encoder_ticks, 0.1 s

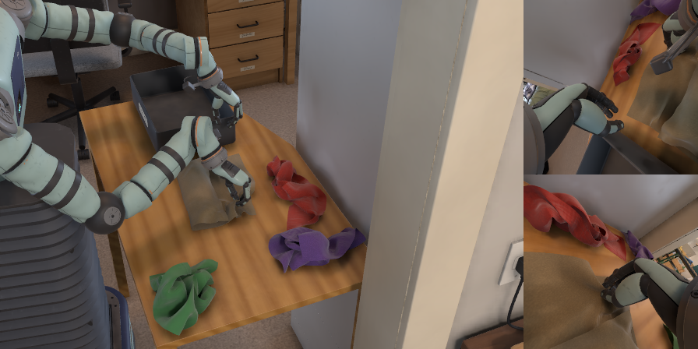R joints 41 9 -27 83 29 -120 111, 558 -135 819, 1 0 -100, 77 -64 1, 0, tips 13 35 103, 20 44 105, 4 44 104. L joints 66 34 -52 88 77 -95 71, 560 67 912, -17 5 -98, -94 28 17, 15, tips 13 -26 104, 18 -53 105, 3 -53 105. Torso joints 255. Base. Camera 367 -1332 1877, 16 76 -63, 98 -20 0
2514,2156,1740,2997,2379,687,3316,0,13,35,103,20,44,105,4,44,104,2802,2433,1456,3050,2925,970,2858,15,13,-26,104,18,-53,105,3,-53,105,255,0,0,2048

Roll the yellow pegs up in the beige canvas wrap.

2510,2157,1750,3022,2389,667,3304,0,14,50,97,17,33,100,4,39,102,2802,2433,1455,3051,2925,970,2858,15,13,-26,104,18,-53,105,3,-53,105,255,0,0,2048
